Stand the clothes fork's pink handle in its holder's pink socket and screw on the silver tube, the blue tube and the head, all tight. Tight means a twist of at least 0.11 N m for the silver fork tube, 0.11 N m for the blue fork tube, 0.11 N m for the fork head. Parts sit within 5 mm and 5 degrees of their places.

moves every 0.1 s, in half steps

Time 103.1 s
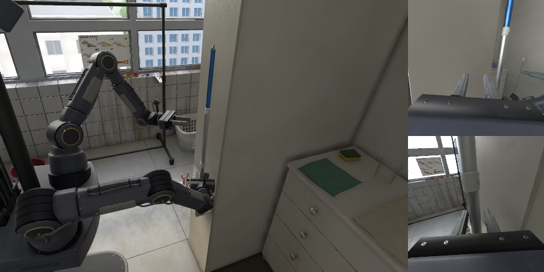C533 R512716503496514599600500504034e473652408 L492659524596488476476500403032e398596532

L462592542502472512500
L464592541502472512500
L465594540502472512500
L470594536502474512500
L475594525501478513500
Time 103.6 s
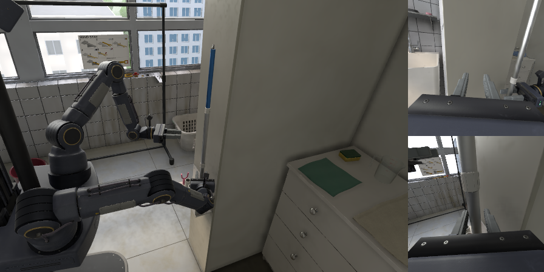C533 R512716503497514599600500503034e473652408 L483685535600500501501500400032e402608540

L484598516499480514500
L491598508499482514500e540568514
L492602502499484514500
L496602500499486514500
L496604500497486515500
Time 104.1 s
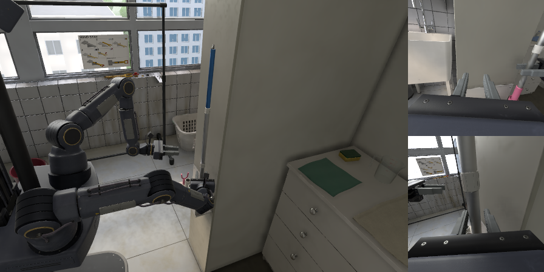C533 R512716503497514599600500503034e473652408 L481714538598513516516500401032e412628545

L494598501497486515500
L494600501497486515500
L496602500496484514500
L496600500496484514500
L493600499497486515500
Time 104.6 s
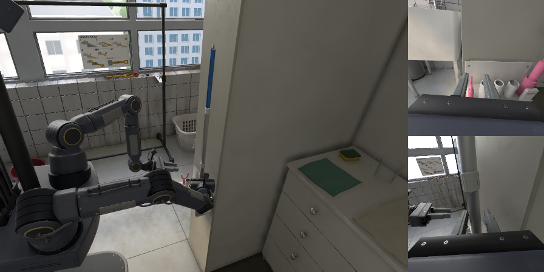C533 R512716503497514599600500503034e473652408 L480742538592527529530500405032e419650545

L493596499496486514500
L495594498496486514500
L496578498495488512500
L496554498496492509500
L497528499498494505500
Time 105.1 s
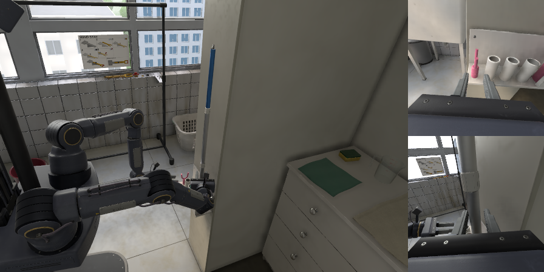C533 R512716503497514599600500503034e473652408 L479763538585537537540500408032e421667541

L497512499
hold
hold
hold
L511502503
L524508510
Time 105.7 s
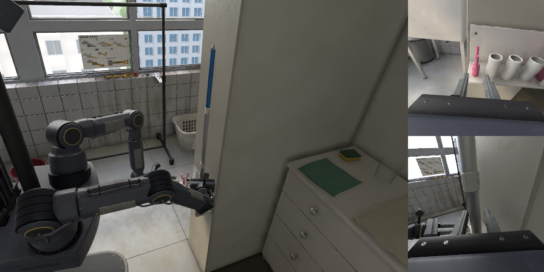C533 R512716503497514599600500504034e473652408 L480765539585538537540500409032e422668540

L541516516
L551522522
L551522522
L542514518
L526508510
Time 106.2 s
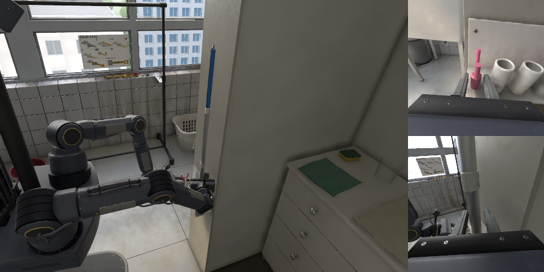C533 R512716503497514599600500503034e473652408 L493770545585537537540500408032e425673537

L515504506
hold
hold
L499498498500500500482
hold
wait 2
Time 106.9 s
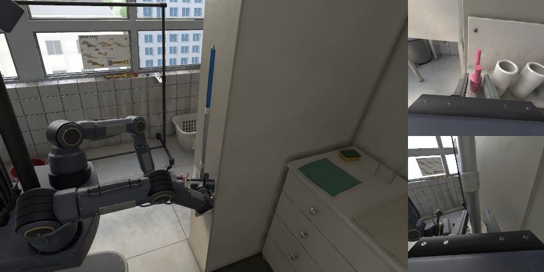C533 R512716503497514599600500504034e473652408 L494771545585538537540500409025e425674536

hold
hold
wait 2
L499482498500500500490
L499464498
L499438498
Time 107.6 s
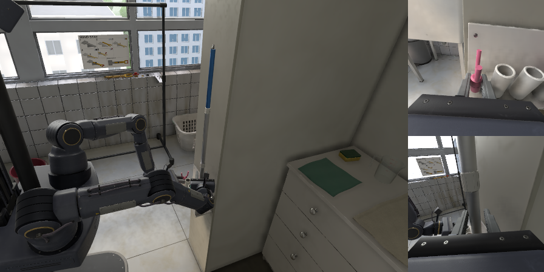C533 R512716503496514599600500504034e473652408 L494768545585538537540500409021e425670537

L500416496502502499500
L501402493502504499500
L500396488499506498500
L499394482499508498500
L500396479500510500500
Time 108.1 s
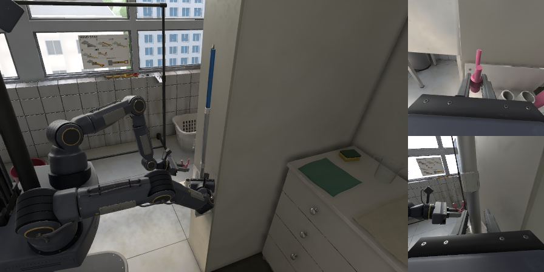C533 R512716503496514599600500504034e473652408 L494742543586538534537499407021e424646540

L500396479500510500500
L501396477502510499500
L501394477502512499500
L501396477500512500500e461410488
L500398479500510500500
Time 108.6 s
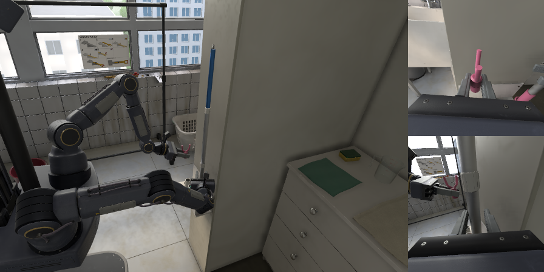C533 R512716503496514599600500504034e473652408 L495713537589538525527500404021e416618537

R499496498500502500500 L500398479500510500500
R501496497502506499500 L499396478499510498500
R501496497502512499500 L499396478499510498500
R505498497500520500500 L499398478500510500500
R508498498502528499500 L501396477500510500500
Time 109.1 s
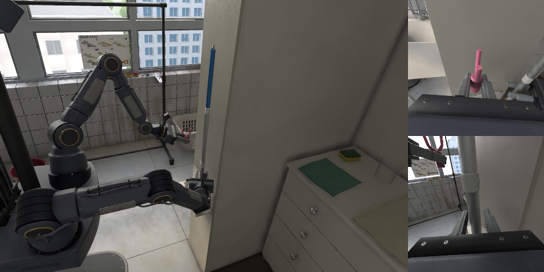C533 R512716503503514599600500497034e473650407 L495688532591538517518499402021e402595529

R507498496502534499500 L501396477500510500500
R507498496500536500500 L501398477500510500500
R504498495500534500500 L502398476502508499500
R506498494502534499500 L506396478502506499500
R508496493502536499500 L507400475500504500500
